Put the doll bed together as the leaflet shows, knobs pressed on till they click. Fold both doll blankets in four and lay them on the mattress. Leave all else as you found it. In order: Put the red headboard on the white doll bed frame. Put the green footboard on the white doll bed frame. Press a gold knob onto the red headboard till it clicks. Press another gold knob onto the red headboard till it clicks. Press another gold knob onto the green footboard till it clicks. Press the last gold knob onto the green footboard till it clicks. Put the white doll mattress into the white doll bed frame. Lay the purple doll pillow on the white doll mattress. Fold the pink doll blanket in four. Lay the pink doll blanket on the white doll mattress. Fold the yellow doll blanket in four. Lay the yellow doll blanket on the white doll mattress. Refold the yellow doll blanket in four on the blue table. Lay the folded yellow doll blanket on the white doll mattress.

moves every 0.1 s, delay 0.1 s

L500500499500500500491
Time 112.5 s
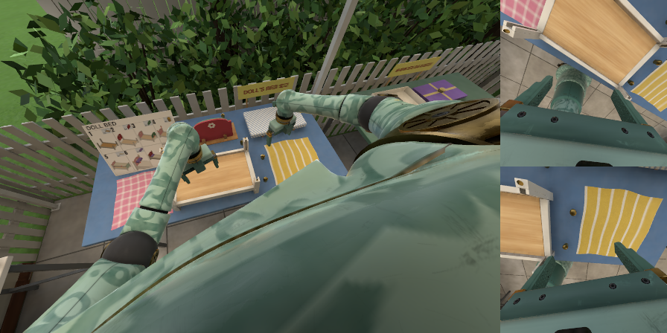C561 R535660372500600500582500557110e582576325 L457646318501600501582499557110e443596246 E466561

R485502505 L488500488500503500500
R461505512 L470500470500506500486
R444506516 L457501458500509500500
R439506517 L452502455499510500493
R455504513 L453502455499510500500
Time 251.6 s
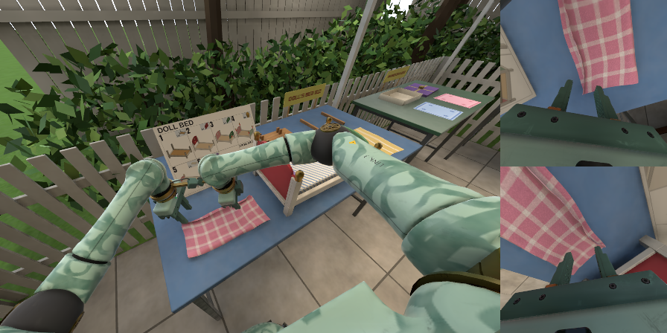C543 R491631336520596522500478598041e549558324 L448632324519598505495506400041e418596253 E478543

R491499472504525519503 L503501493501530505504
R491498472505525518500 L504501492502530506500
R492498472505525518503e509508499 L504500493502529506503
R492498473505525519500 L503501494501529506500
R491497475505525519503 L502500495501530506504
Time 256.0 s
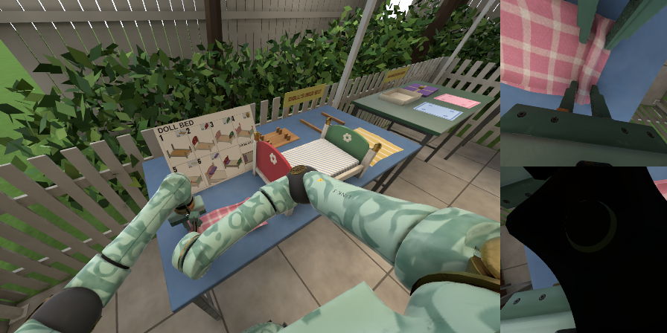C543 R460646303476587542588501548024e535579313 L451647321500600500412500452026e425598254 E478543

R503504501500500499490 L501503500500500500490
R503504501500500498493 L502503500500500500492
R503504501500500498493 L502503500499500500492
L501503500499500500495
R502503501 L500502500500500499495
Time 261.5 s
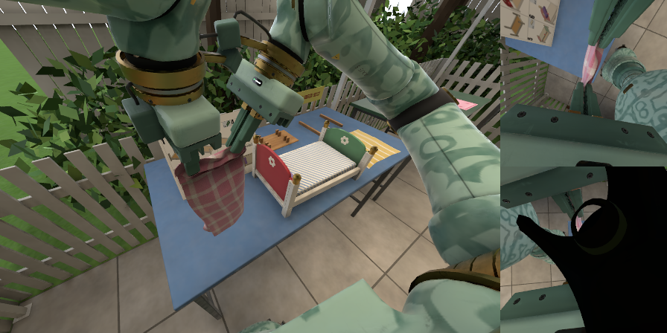C543 R494548307452586483438480576004e583537323 L479549295487598516562520424004e420493256 E478543

R500481501e502477495 L499480500e503478494
R500481501e502478495 L500481499e503478495
R501480500e502477495 L500480499e503477495
R501479500e502476495 L500479499e503477495
R500479500e502476496 L499479500e503478495
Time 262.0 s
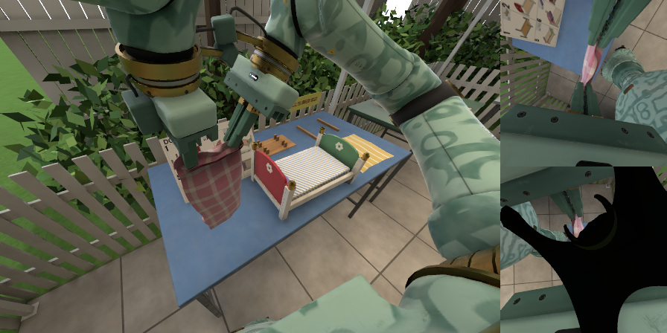C543 R493548310452586483438480576004e583535323 L478549298488598516562520424004e420492256 E478543

R500481501e501478496 L499481500e503479496
R500483501e501479497 L499483500e502480497
R500487501e502482497 L500487500e501481499
R500493501e502489498 L499493500499500500500e501489500
hold
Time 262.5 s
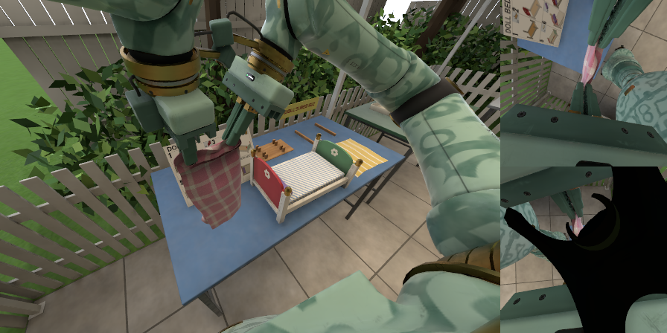C543 R492549313452586483438480576004e583535324 L477550301488598516562520424004e420492256 E478543

hold
hold
hold
R501499499
L500499499
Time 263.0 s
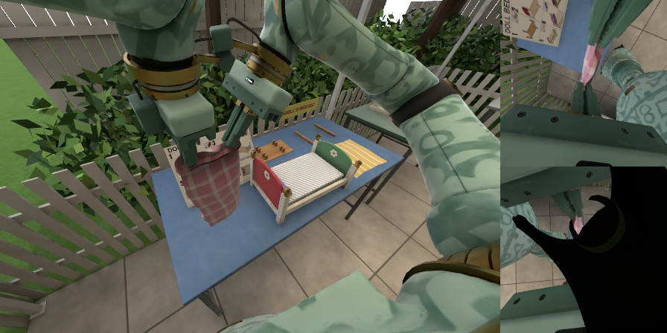C543 R492550313452586483438480576004e583535324 L477551301488598515562519424004e420492257 E478543

B502496498
B506488496
B510480494
B513472491
B516464488
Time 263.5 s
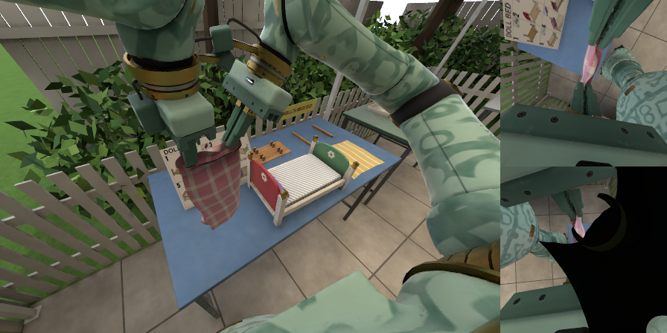C543 R492550313452586483438480576004e585535325 L477551301488598516562520424004e422492259 E478543

B520458486
B522452485
B524448484
B525445483
B526443482
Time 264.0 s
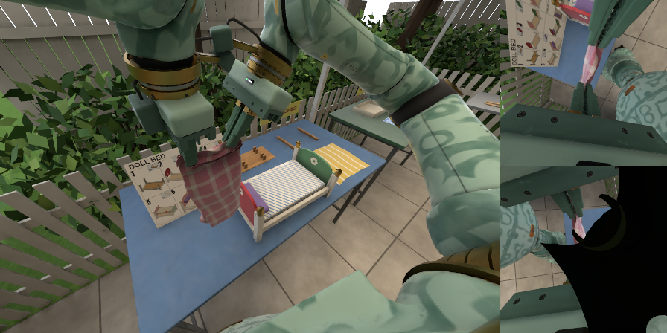C543 R492550313452586483438480576004e586535326 L477551301488598515562520424004e423492260 E478543

B526443482
B526444482
B525446483
B523450484
B520456486
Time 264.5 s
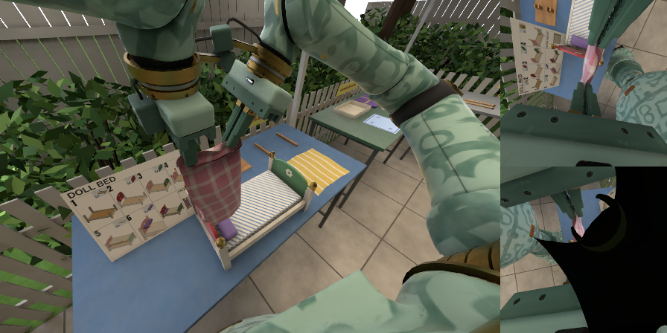C543 R492550313452586483438480576004e583535323 L477551301488598515562520424004e420492256 E478543

B518462488
B515469490
B511476492
B507484495
hold
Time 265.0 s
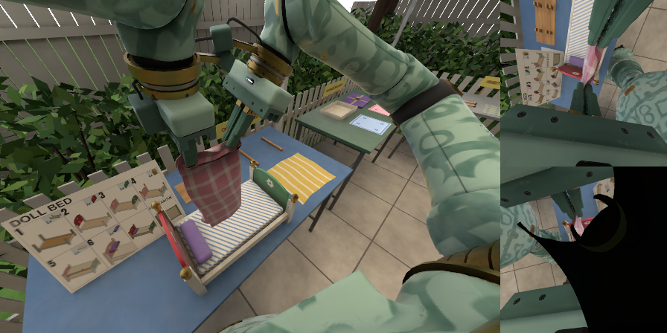C543 R492550313451586483438480576004e583535323 L477551301488598515562520424004e420492256 E478543

hold
hold
hold
hold
hold
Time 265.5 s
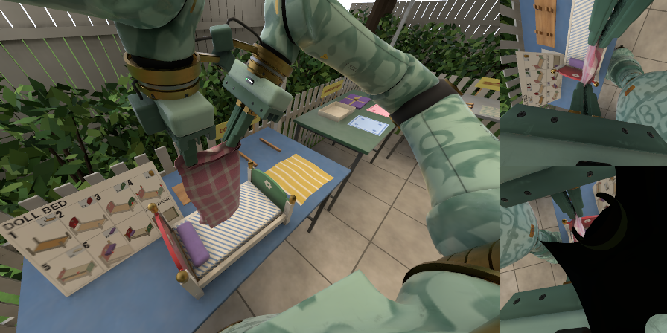C543 R492550313452586483438480576004e583535324 L477551301488598515562520424004e421492257 E478543

hold
hold
hold
hold
hold
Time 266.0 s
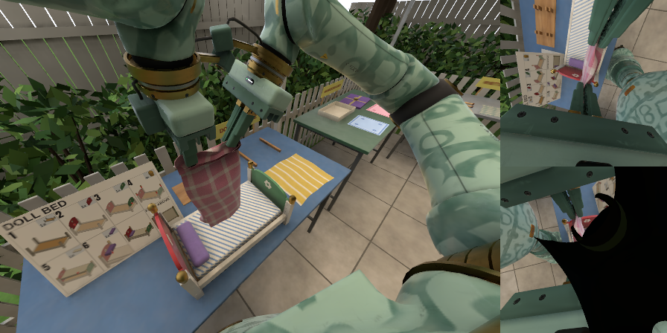C543 R492550313452586483438480576004e583535324 L477551301488598515562520424004e421492257 E478543

hold
hold
hold
hold
R508519491495500496500 L509519491495500496500
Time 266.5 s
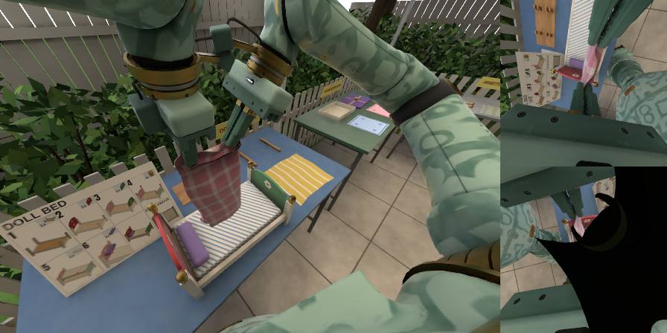C543 R492550313452586483438480576004e583535324 L477551301488598515562520424004e420492257 E478543

R516539483490500492500 L517539482490500492500
R520547481488500491500 L520547480488500491500
R520546480488499491500 L520547480488499490500
R520546480488499490500 L520547478487499490500
R519546481489499490500 L519547479488500491500
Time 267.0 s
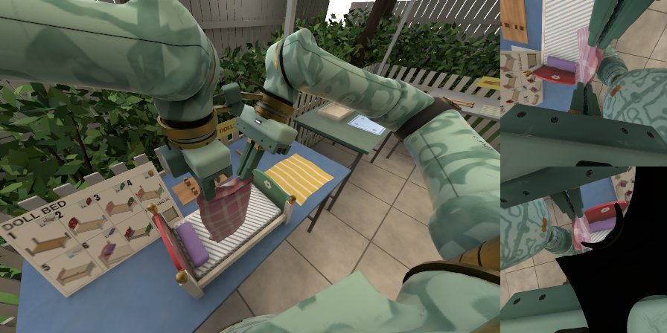C543 R499569306462587469437500577004e588544322 L484569294500600500564500423004e418502264 E478543

R515546485491499492500 L514548484491500492500
R510546491494500495500 L510547489494500494500
R504545496497500497500 L504546495496500497500
R498542502 L498543501
R490535512502500501500 L490536511502500501500
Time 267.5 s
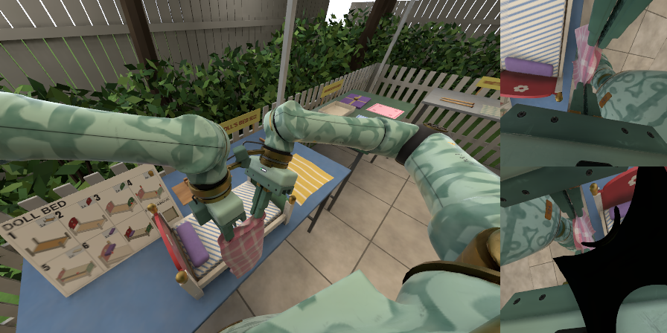C543 R506592299473586456437519575004e592556319 L491592287512598485563481424004e418522273 E478543

R483527521504500503500 L482528520504500503500
R478517529505500504500 L476518527504500504500
R474508533506500504500 L474510531505500504500
R473504534506501504500 L472506533506500504500
R473504534506501504500 L472505533505500504500
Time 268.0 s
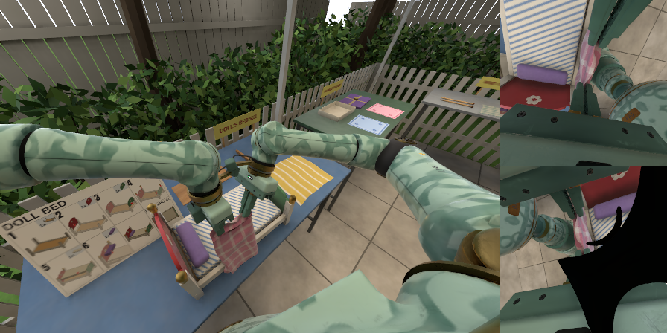C543 R498607309470586459436514576004e584565320 L483607297508599489563486424004e415530274 E478543

R474504533505501503500 L473506532504500504500
R475503533505500503500 L474506531504500503500
R475503533504500503500 L474506530503500502500
R475504531503501502500 L474506530502500502500
R476505531503501501500 L474507530502500502500
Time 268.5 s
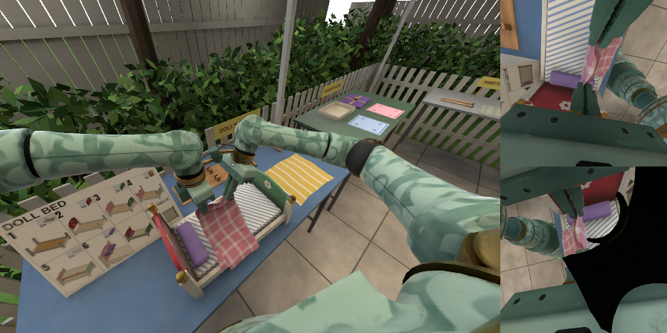C543 R482610328464587466435503576004e570567323 L468611316503600497564496423004e412534274 E478543

R476506531503500502500 L475508529503500503500
R478510529505500503500 L477511527504500504500
R480513526506501504500 L479515525505500504500
R482516523506501504500 L481518522506500505500
R485517520506501504500 L484519519506500505500
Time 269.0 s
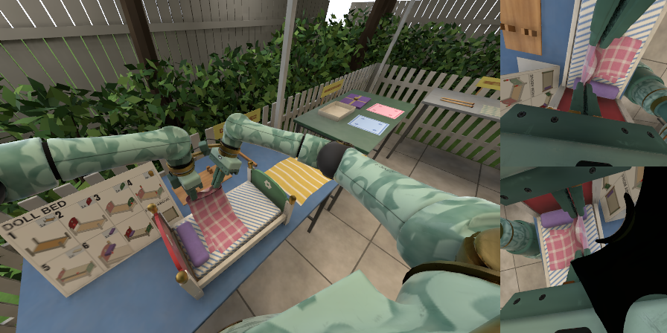C543 R470616343461587471435497576004e554569323 L455616332498600502564503423004e414541275 E478543

R491510513505501503500 L490512511
R497502506 L496504504
R500498502 L498500501501500501500
R500499501 L499500499
hold
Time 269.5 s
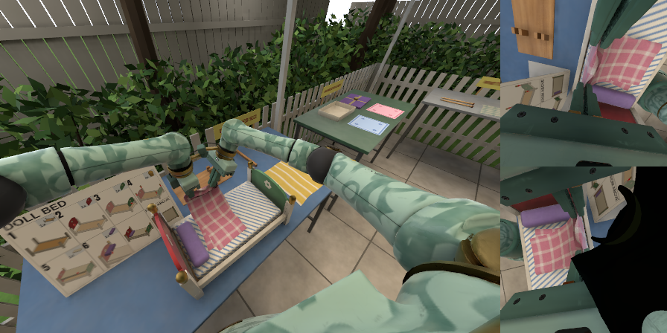C543 R465621349457587476436490576004e549572322 L451622337494600508564510424004e415545275 E478543

hold
hold
hold
R513498489498500498500 L511500488497500498500
R524499478495500496500 L523501476495500496500
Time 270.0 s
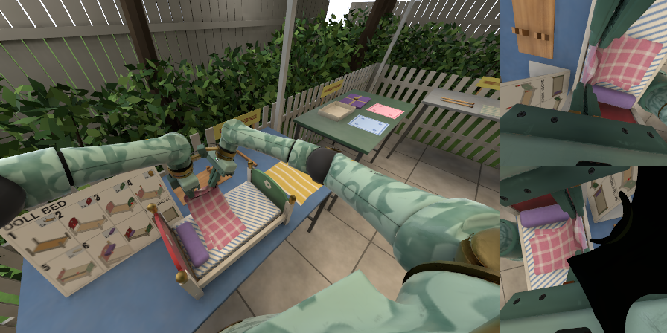C543 R465622349457587476436490576004e549572322 L451622337494599508564510424004e415545275 E478543

R528505474495500496500 L527506472495501497500e502497501
R526512474496500496500 L525512473495500497500
R522520476 L521521475
R518525479 L518527477
R517528480 L516530478
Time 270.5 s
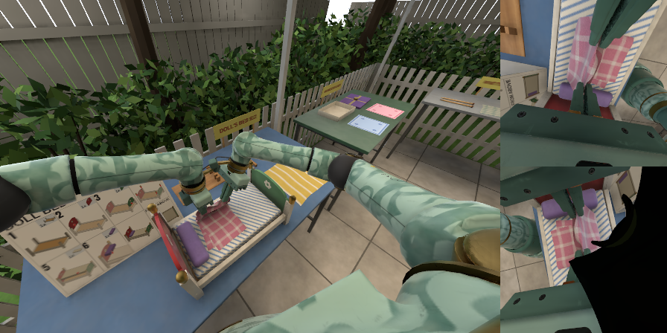C543 R479629335462588470436499577004e563576321 L464629323500600500564501423004e415546276 E478543

R517529481 L516530480
R514528484 L513529483
R510527488 L509527487
R506524494 L505525492
R503521498 L502523496
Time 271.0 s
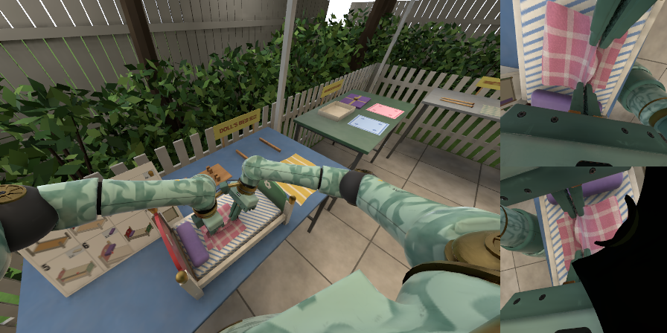C543 R486644327462587470436499577004e571584315 L471644315500600500564500423004e419555276 E478543

R500518501 L499519500
R499514503500500500512 L497515502500501500512
R500507502 L498509500
R502502498500500500515 L501503497500500500515
R504502496 L504501495
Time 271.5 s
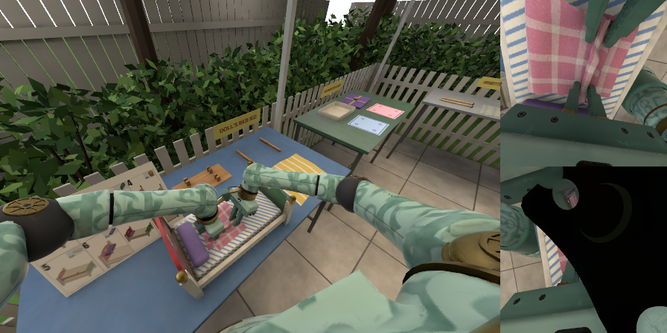C543 R486651327462587469436499577027e570588313 L471652315500600500563500423027e421562275 E478543

R504502495500500499511 L505500495500500500511
R504502494 L505500495
R504502494500500500511 L504500495500500500511
R505502493500500500500 L504500495
R505502494500500499511 L504500495500500500511
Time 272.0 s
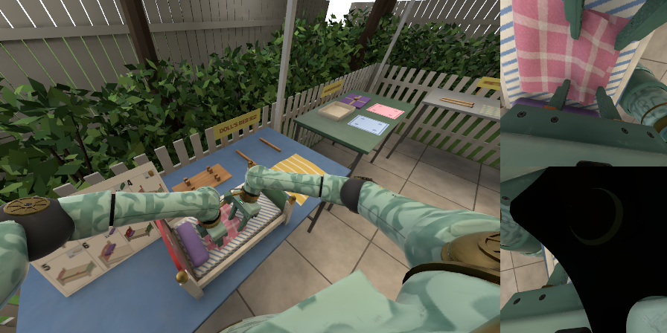C543 R488651325462587469436499577049e572588312 L473652312500600500564500423049e421562275 E478543

R505502494 L504500495
R504501495 L504500495
R503501496
R502498497 L502496498
R501484498 L501483499
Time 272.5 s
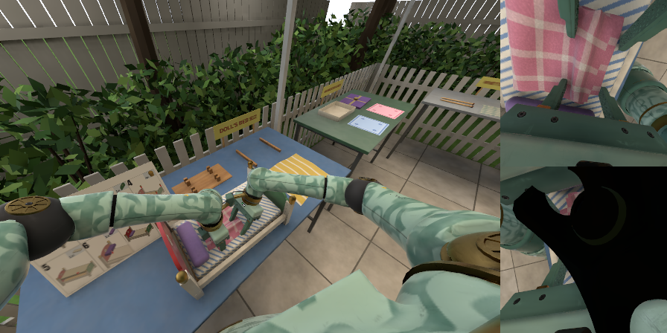C543 R490651323462588470436499577060e575588312 L474652310500600500563500423060e421562276 E478543

R500469499 L500469500
R499462499 L500463500e494471503
R500465499 L500466499
R500478499 L500479499
R500492500 L500492500
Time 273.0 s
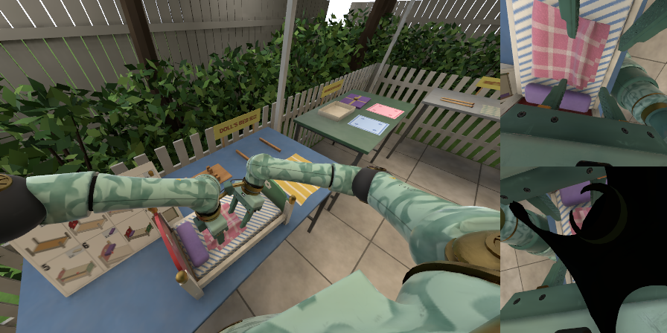C543 R490636322463588470436499577060e578582315 L475636310500600501563500423060e418551277 E478543

L500498500
R500499500
hold
hold
hold
R498513503500500500491 L498513503500500500490
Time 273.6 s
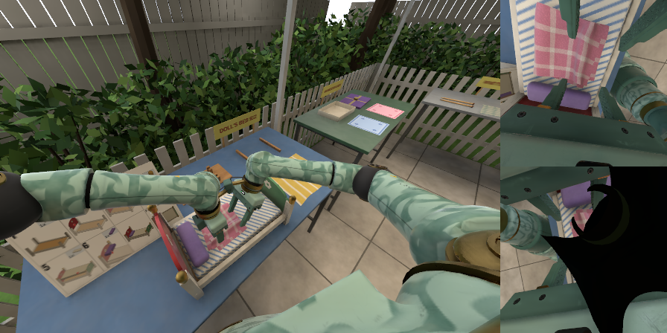C543 R490635322463588469436500577060e578581316 L475635310500600500564500423060e418549276 E478543

R496526506500501500490 L496526506
R493526508 L494526509
R492519510 L491519511
R490515511 L490516511
R491515511 L490515510
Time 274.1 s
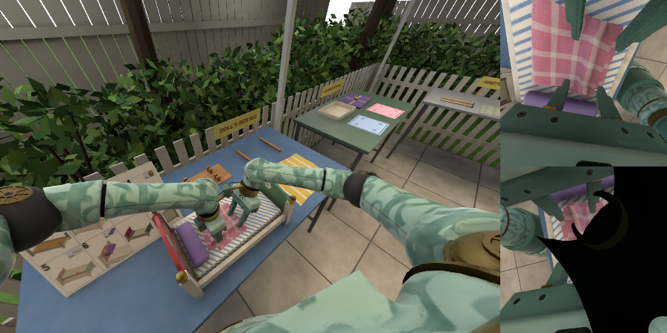C543 R487645326463587469436500577050e573585314 L472646314500600500563500423050e420557276 E478543

R494514508 L493513508
R497512504501500500508 L497511504501500500508
R500507500 L500506500
R503503498500500500511 L502502497500500501515
R504502496 L503500497
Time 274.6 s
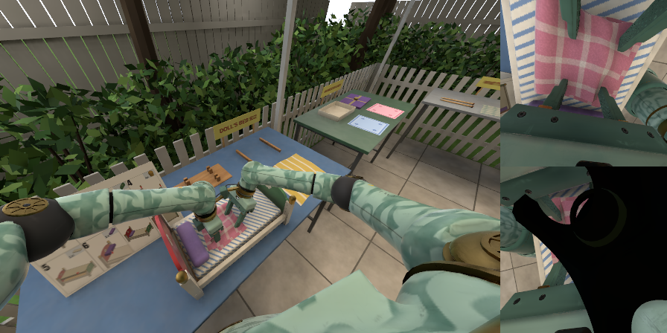C543 R484651330462587470436499577057e567588314 L469652317500600500563500423058e421562275 E478543

R504502496500500500508 L503500497500500500508
R504502495 L503500496
R504502495500500499508 L503500496500500500508
R504502495 L503500496
R504499496 L503498496
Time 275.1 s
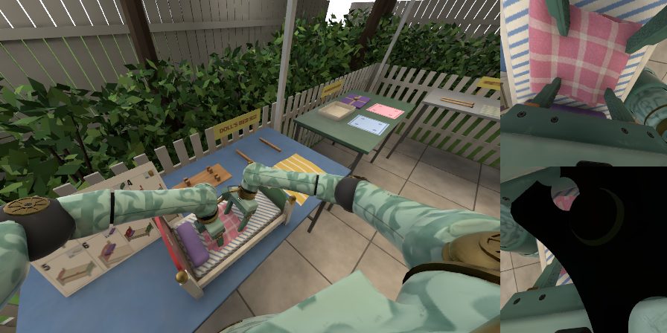C543 R485651328462587469436499577080e569588313 L470652316500600500564500423081e421562275 E478543

R503485497500500500500e508491505 L502484498
R501470498 L501469499
R500462499 L500462500
R500464499 L500465500
R500478500 L500478500
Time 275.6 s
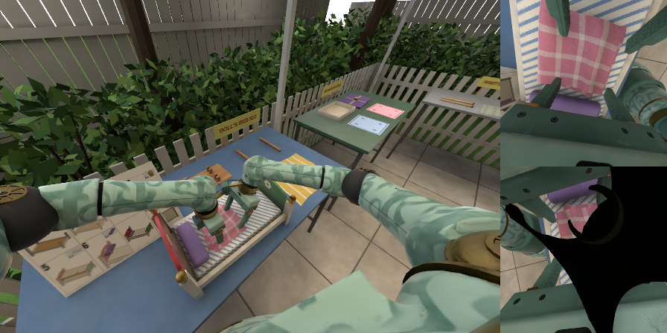C543 R486641327462587470437499577081e573583316 L471641314500600500563501423081e418554276 E478543

R500492500 L500492500
L500498500
hold
R500499499
hold
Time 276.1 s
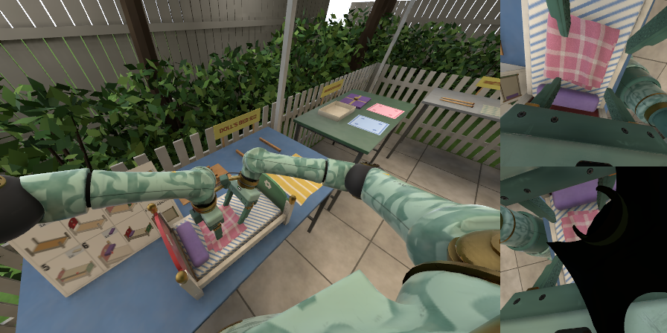C543 R486635327462587469436500577081e574580317 L471635314500600500563500423081e417550276 E478543

hold
hold
R517492501500511495496 L487481490500495500496e485481495
R534484501500522491491 L474463481500489500492e469464487
R538482500500526490500 L469456478500487500500
R536483500500526489496 L468457477500487500496
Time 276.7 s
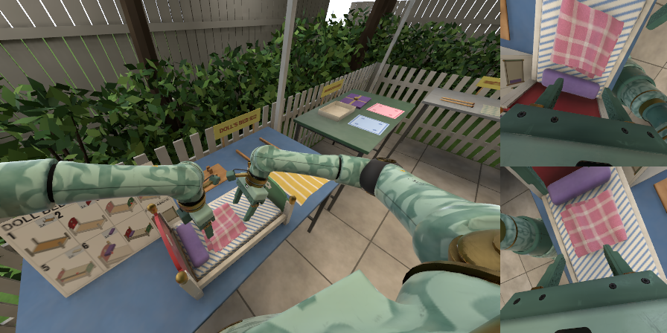C543 R496631327464590477454504589072e581576317 L464625309500600500571501430073e411543273 E478543

R541481501500525489500 L466459477499486500500
R546478501500524490495 L463463475499485500496
R547478500499524490500 L460472472499487500500
R547479499499525489496 L457482469499488500496
R548478500500524489500 L454491467499488500500
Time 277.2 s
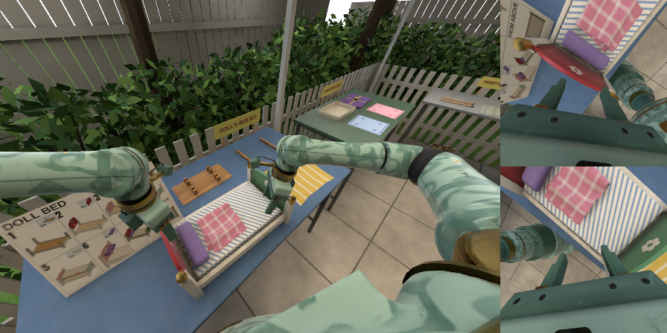C543 R516621328473596491496508600063e600564313 L446608298500600501585500448065e392526257 E478543

R548477500500524489496 L452497467499488500497
R544480499499525489500 L452500467499489500500
R540482499499525489495 L452500467499489501496
R540482499499526489500 L452500466499487501500
R538483499499524489500 L452500466499486500496e481519438
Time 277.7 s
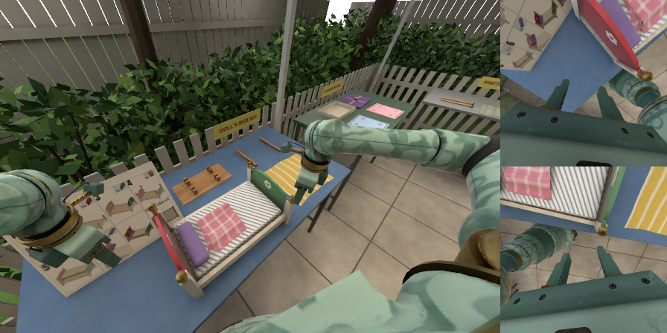C543 R540610328490599500543505590050e614552304 L421605280500600501594500467054e374526229 E478543

R525489499500515493500 L452501467499486500500
R509496499500506497500 L456501469499488501500
L472500480499493501500
hold
R501500501
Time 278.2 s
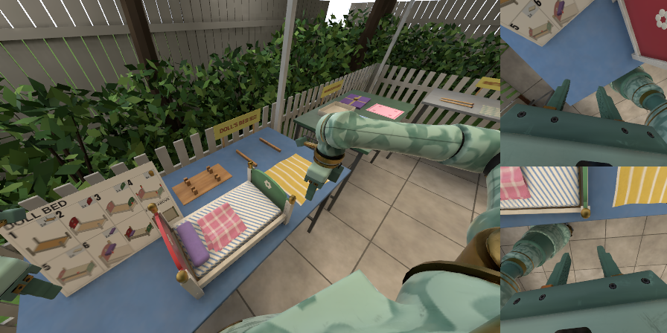C543 R551605328500600501563500577050e618549301 L398605265501600500599499489050e369535200 E478543

L500500500
hold
hold
hold
L500500500
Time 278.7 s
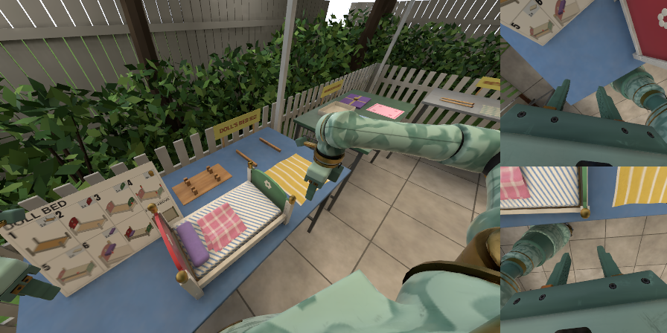C543 R551605328500600500563500578050e618549301 L398606265500600500599500489050e369535200 E478543

hold
hold
hold
B502497499
B505493498
B508489497
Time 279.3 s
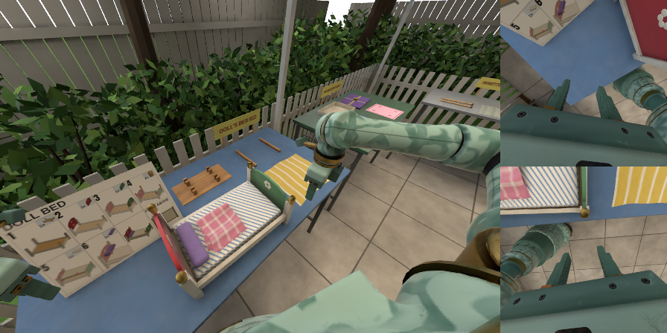C543 R551605328500600501563500578050e618549301 L398606265500600500599500489050e369535200 E478543

B511485495
B514480494
B517476493
B520473492
B522469491
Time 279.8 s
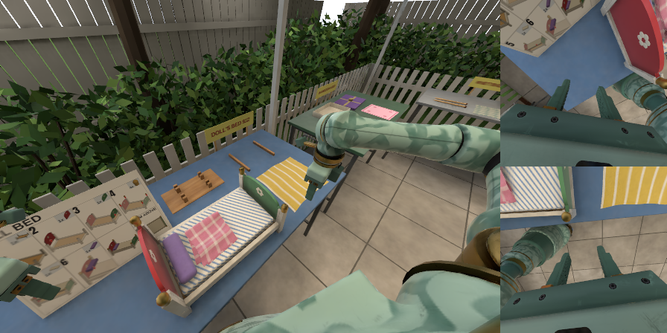C543 R551605328500600500563500578050e618549301 L398606265500600500599500489050e369535200 E478543

B524465490
B527462489
B529460488
B529459488
B530457488
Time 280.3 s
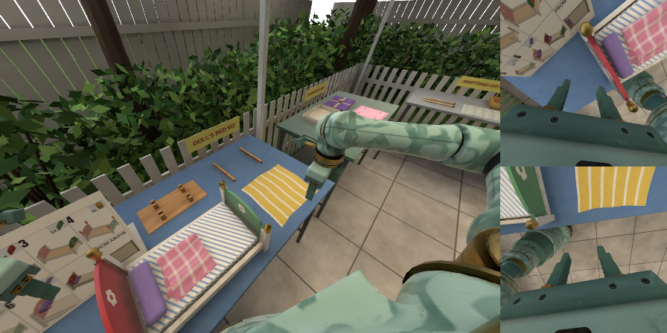C543 R551605328500600500563500578050e616549299 L398606265500600500599500489050e367535197 E478543

B531456487
B532455487
B532455487
B531456487
B530457487
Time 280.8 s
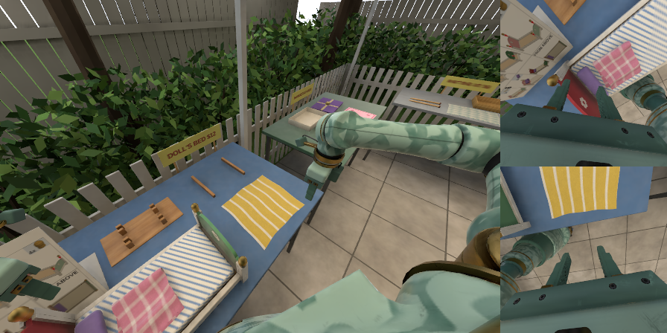C543 R551606327500600500563500578050e616549298 L398606265500600500599500489050e367535196 E478543

B530458488
B528461489
B526463489
B525466490
B523469491
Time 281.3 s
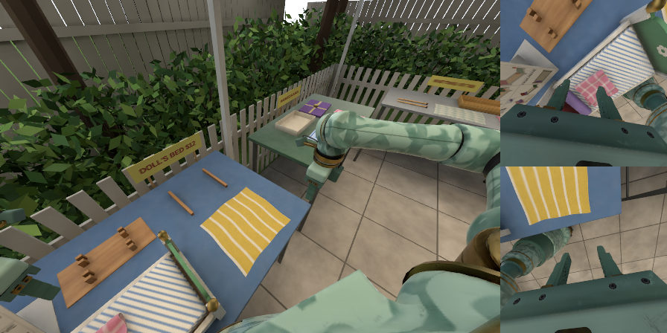C543 R551605327500600500563500578050e616549299 L398606265500600500599500489050e367535197 E478543

B519472492
B517476493
B514481494
B511485495
B508489497
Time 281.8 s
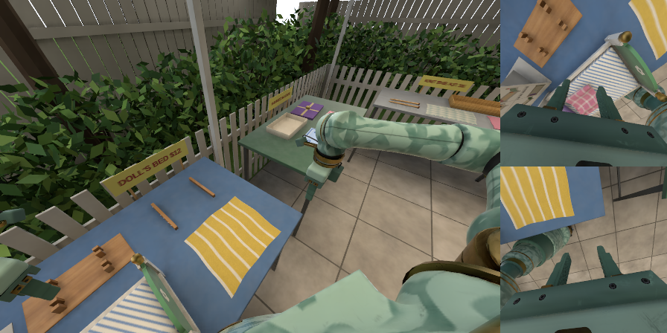C543 R551606327500600500563500578050e617549300 L398606264500600500599500489050e368535198 E478543

B504494499
hold
hold
hold
hold
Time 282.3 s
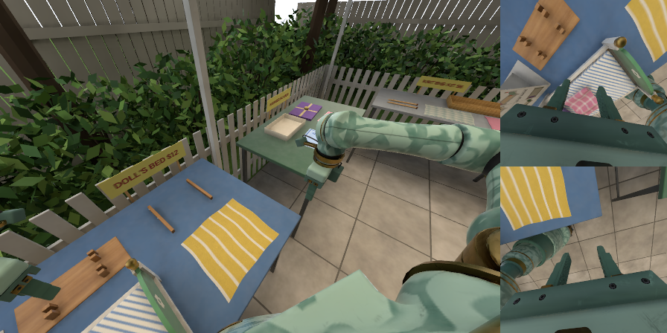C543 R551605328500600500563500578050e618549301 L398606265500600500599500489050e369535200 E478543

hold
hold
hold
R494515499500487500500 L522500512499503500500
R488531500500475500497 L544499526498506501497
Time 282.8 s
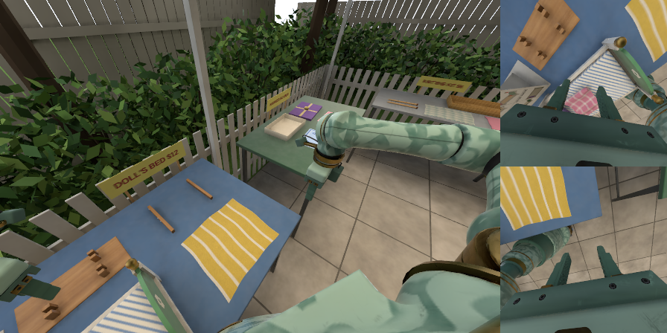C543 R551606328500600501561500579050e618549301 L399606265500600500599500488050e369535200 E478543

R487536501500470500500 L553499532497507502500
R488534501500470500497 L553499532498507501500
R485538499500471500500 L553500529498508500500
R482543498500471501500 L553499527498508500500
R483544499501470501500 L554499526498508500500
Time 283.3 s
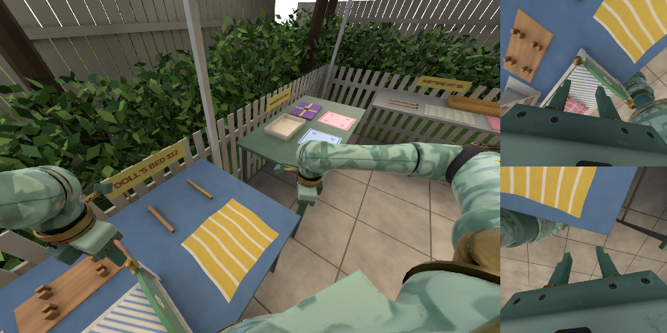C543 R543624327501600500516500599045e611558306 L424606280497600495597501476047e377527235 E478543

R484542500501470500497 L555500524499507500497
R483543499500471500500 L556505518499507500500
R482544498500471501500 L555512510498507500500
R484540498501471501500 L549527501498508500500
R487535499501470500500 L541540494498508501500
